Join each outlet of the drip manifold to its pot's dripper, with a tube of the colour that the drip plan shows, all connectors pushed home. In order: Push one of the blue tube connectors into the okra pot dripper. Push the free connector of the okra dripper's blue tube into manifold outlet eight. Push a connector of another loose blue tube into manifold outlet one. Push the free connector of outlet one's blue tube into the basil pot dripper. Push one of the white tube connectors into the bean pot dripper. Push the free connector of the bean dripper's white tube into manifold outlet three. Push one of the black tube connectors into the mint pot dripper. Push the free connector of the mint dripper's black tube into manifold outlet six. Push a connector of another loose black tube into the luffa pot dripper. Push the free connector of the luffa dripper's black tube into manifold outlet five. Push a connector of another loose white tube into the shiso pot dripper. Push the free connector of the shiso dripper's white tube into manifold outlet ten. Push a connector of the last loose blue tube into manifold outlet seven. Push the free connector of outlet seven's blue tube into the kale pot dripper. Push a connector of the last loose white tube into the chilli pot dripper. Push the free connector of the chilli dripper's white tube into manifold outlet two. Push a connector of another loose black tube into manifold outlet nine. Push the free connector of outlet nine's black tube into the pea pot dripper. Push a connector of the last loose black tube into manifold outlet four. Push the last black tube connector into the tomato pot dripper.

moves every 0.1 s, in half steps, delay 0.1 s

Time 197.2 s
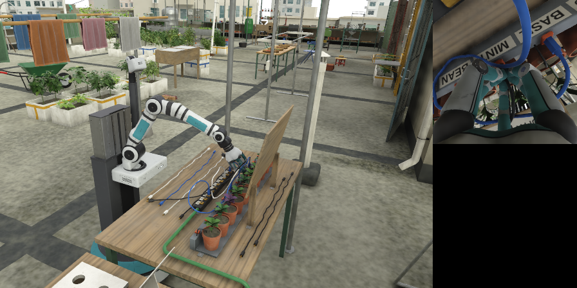C524 R545725662557582488579442479006t500492638i509497644m508507642r490509644l488496641e417638691

R491488502i520494504m510519506r492516504l481494507
R485468503i510497502m506510503r493512503l490497503
R472454504i503499501m502503501r495509502l497499501
R462446506m499499500r496506501l501501499
R453434508r498503501
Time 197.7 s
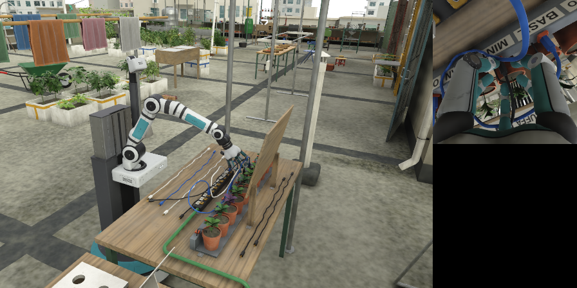C524 R541719663556582488579442479045t500472647i528491646m518525647r482527647l471490647e410635692

R449426509l501501500
R448428511r500499500
R455438510r502496499
R472462506r503495499
hold
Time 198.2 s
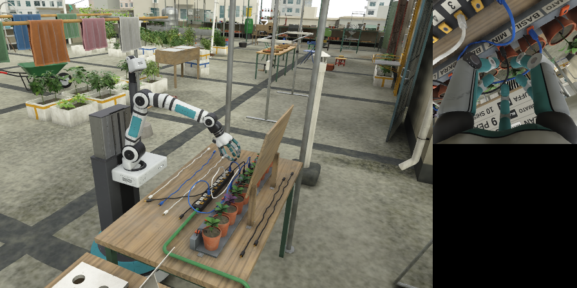C524 R530702665557581488579442479045t500471647i528491647m517524647r480528647l472491647e397630695

R498498498
hold
hold
Rr500499500
R485490505498498500500t500498500i501500500m501501500r499501500l499499500
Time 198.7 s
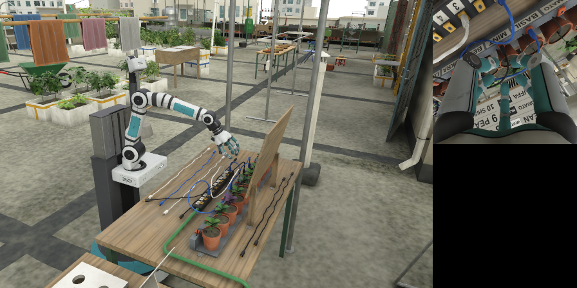C524 R529701666556582488579443479042t500471647i528491647m517524647r483524647l472491647e396630695

R462472514497496497500
R434450520493490496500
R411438521486482497500
R405432514480478500500
R412430499475478501500
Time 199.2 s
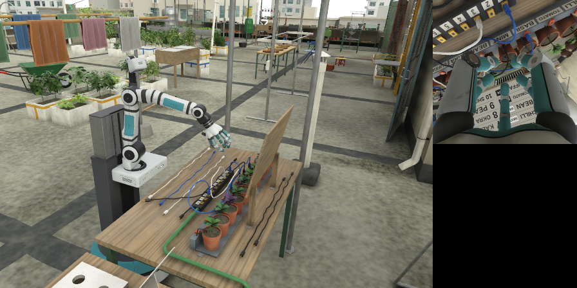C524 R514690670560579487579439492045t500469647i529491647m518524647r482525647l472491647e381628699

R431428468473480502500
R458426433470486504500
R471434408472492506500
R468446395476498507500
R454462392479504510500
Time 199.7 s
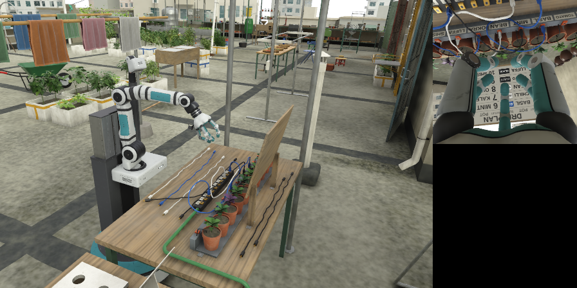C524 R498670652559576474581444519045t500469647i529491647m518524647r482525647l471490647e366629704

R444474393481508510500
R437488396485510513500
R430500400488510516500
R423514405490512516500
R417524414494512519500
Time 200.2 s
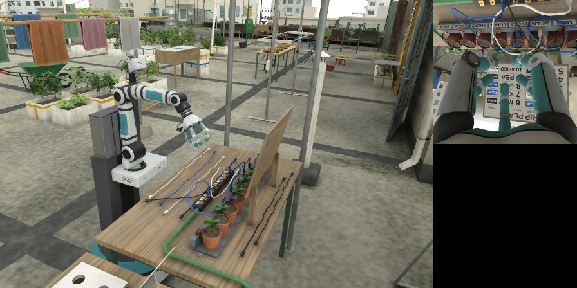C524 R481668624547579460588457519045t500469647i529491647m518525647r482525647l471490647e367629706

R411536423497510522500
R408546433499510522500
R406556444501510523500
R405564456505506524500
R406572471508504526500
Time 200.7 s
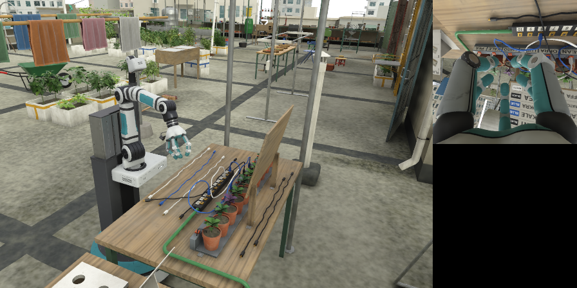C524 R456681607528586458596475513045t500469647i529491647m518524647r482525647l471490647e369629708

R409578484510504527500
R413582497513500525500
R416586510517496526500
R421588521519494527500
R427588533519492527500
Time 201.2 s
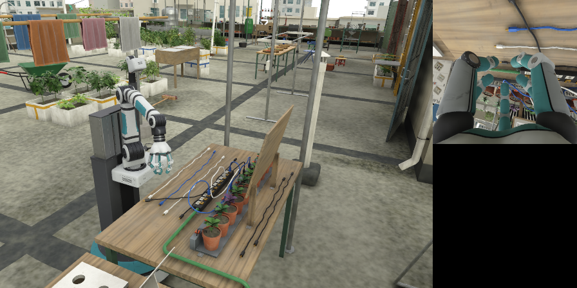C524 R434702607508594468599495512045t500469647i529491647m518524647r482525647l471490647e370629709

R440592530523488528500
R460602514528484529500
R480602500531486525500
R495588493525494518500
R501558494516500512500
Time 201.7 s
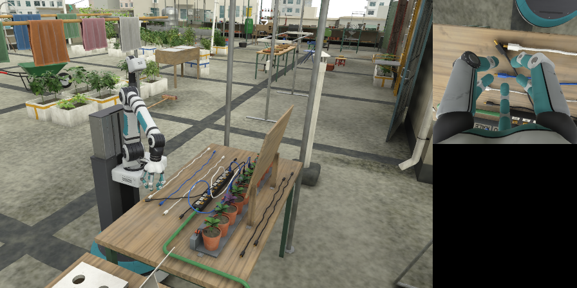C524 R422728612487599491596514525045t500469647i529491647m518524647r482525647l471490647e377628699

R500524498
R498504500
hold
hold
R493504496497500512500
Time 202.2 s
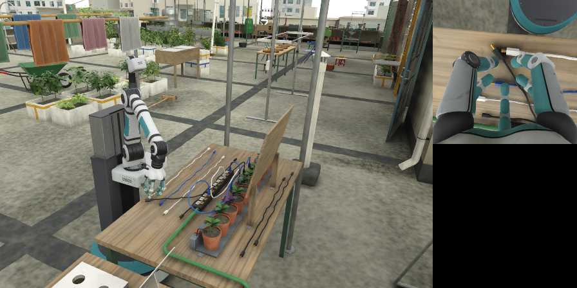C524 R422734612484599496595517525045t500469647i529491647m518525647r482525647l471490647e382628691

R487510495493500523500
R485512493492498529500
R485512495492500529500
R485512493492500529500
R485512493492500527500
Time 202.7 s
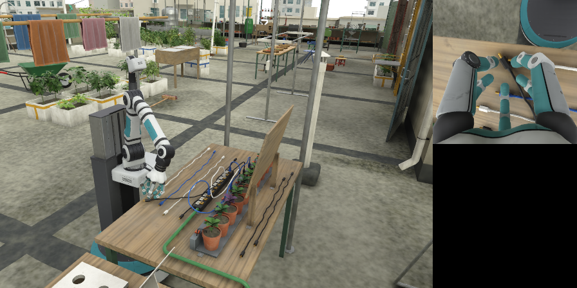C524 R418736610463592490589539524045t500469647i529491647m518525647r482525647l471490647e386629687

R491518496496500518500
R494524499
R498522502
R498516500
R492508490
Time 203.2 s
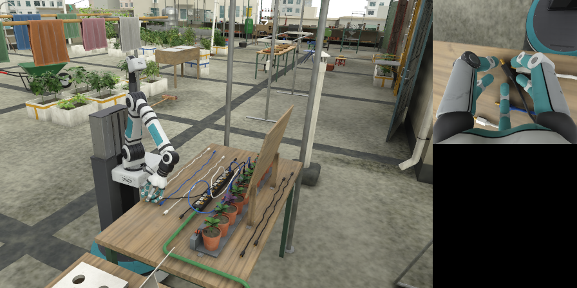C524 R416741609453587488584549523045t500469647i529491647m518525647r482525647l471490647e391631682

R486502480
R483500476
R483500476
R482500478
R486500479
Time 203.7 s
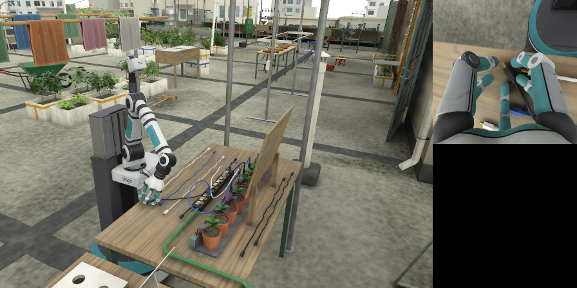C524 R413742603453588488584548523044t500469647i529491647m518524646r482524646l471490647e391632680

R492498482
R497496487t500502500i498501500m499499501r500499501l502501500
R497486495t500506500i495502500m497496500r503497500l505502500
R500476502500500498500r503496500l505502500
R515474507503500488500t500505500i495501500m497496500r504495500l505502500
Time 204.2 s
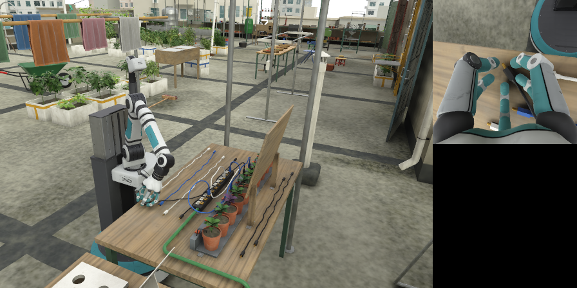C524 R412740600453588488584548523040t500473647i526492647m516523647r483523647l474491647e391632679

R528478510505500477500t500509496i487504494m492489494r508489494l513504494
R532480511507500471500t500501500i498500500m499499500r501499500l502501500
R534482512508500471500r500500501
R535482510508500471500t500497502m503504503
R533482509508500473500m501502501l497499501
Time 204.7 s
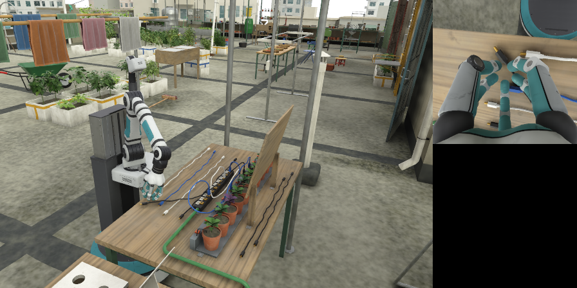C524 R420735603474596493593527525029t500477646i521493646m513518646r487518646l479494646e387630684

R519488506504500482500i501500500
hold
R500500502500500498500
hold
R492502498
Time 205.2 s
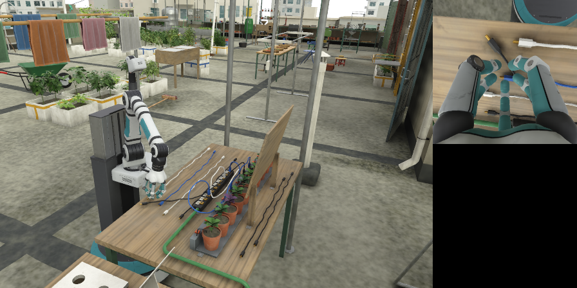C524 R424733605484599496595517526031t500477647i522493646m514519646r486519647l477493647e385629686

R462514496500494500500
R436526492500488500500
R441526491
R463524492
R480522496
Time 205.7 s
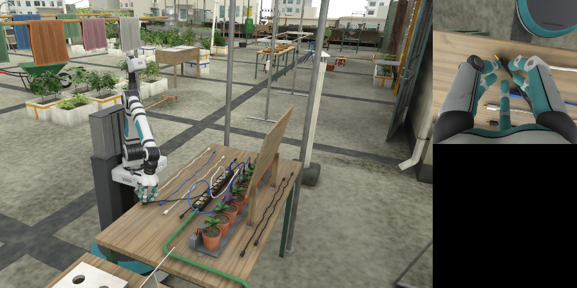C524 R413739603485599495594516531031t500477647i522493646m514519646r486519647l477493647e383629687

R490522498
R496520499
R500520500
hold
hold
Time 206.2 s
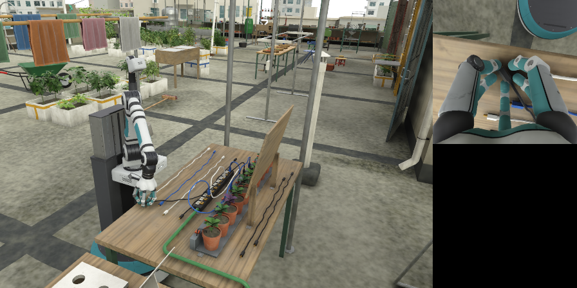C524 R412744602484599495594517531030t500476647i522493646m514519646r487518647l477493647e384630684

Rr499501500
hold
hold
R498504500t500501499
Rt500503499i499500500m500499500r501500500l502500500
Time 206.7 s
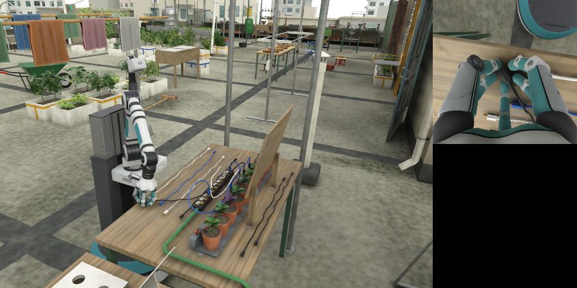C524 R412744602484599495594517531031t500476647i522493646m513519646r487518646l477493647e384630684

Rt500506500i496501500m498497501r502497501l505501500
Rt500505500
Rt500499500i495502500m498497500r499501500l505502500
Ri495502500m500501500l505502500
Ri495502500l505502500
